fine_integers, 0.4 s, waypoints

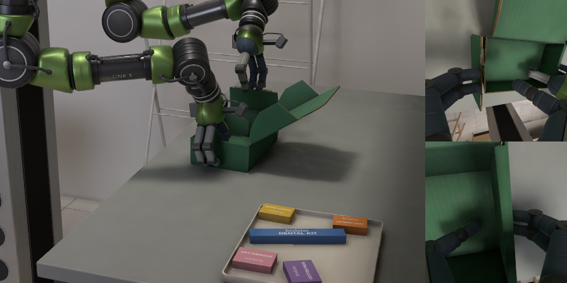R 408 -84 8, 16 -14 -98, -17 -98 11, 41, tips 0 -30 129, 12 28 131, -12 28 131. L 444 97 117, 8 -24 -97, -16 -96 23, 45, tips 0 32 129, 12 -30 131, -12 -31 131. Base. Camera 702 -1410 558, -21 91 -35, 97 23 2
40804,-8446,779,29938,-2453,2628,4054,0,-2960,12929,1151,2794,13054,-1152,2813,13082,44377,9711,11722,28897,-2252,1426,4493,0,3170,12936,1151,-3000,13078,-1152,-3067,13084,0,0,0

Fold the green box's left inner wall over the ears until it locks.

40664,-8531,-129,29723,-2413,2497,5156,0,-4100,13353,1152,2845,13049,-1152,2758,13063,44680,11197,13720,28815,-2206,1315,4474,0,3202,12929,1151,-3089,13078,-1151,-3087,13084,-4,-11,0
